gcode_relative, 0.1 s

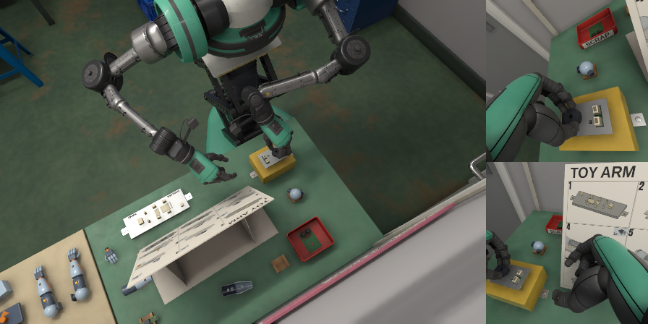R 404 -262 152, 1 66 -76, 100 -1 0, 26, tips 15 18 124, 15 76 125, 6 43 74, -10 40 66, -21 39 59. L 411 -94 104, 2 1 -100, -94 -35 -2, 20, tips 15 -28 124, 24 -62 125, 6 -64 126, -10 -40 63, -21 -39 57. Base. Camera 789 -367 1070, -38 15 -91, 49 87 -6

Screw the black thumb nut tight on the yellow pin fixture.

T1 G91 G1 X0.0 Y0.0 Z0.0 A0.0 B0.0 C0.0 S26.3
T2 G91 G1 X-0.1 Y-0.3 Z-0.1 A0.0 B0.3 C-11.6 S4.9
